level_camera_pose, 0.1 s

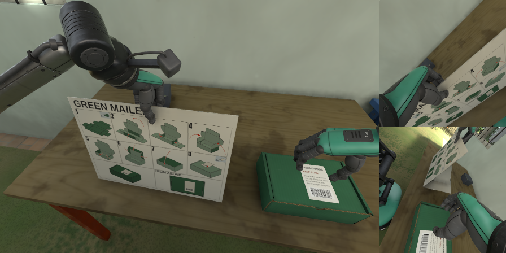R 303 365 216, 0 100 0, -88 0 47, 55, tips 15 12 124, 21 82 125, 4 81 125, -12 82 121, -27 85 109. L -87 278 310, -3 100 -8, -30 -9 -95, 0, tips 16 -38 124, 23 -51 124, 5 -50 124, -12 -49 121, -28 -54 108. Base. Head 0 40. Camera 1334, 0 71 71, 100 0 0
R576591304500600500412500547055t500500500i500500500m500500500r500500500l500500500 L478569328497600492470491405000t500500500i500500500m500500500r500500500l500500500 B500500500 E500500

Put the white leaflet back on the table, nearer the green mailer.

L478571329497600491469491405000t500475489i496513493m500507496r500502499 E501500
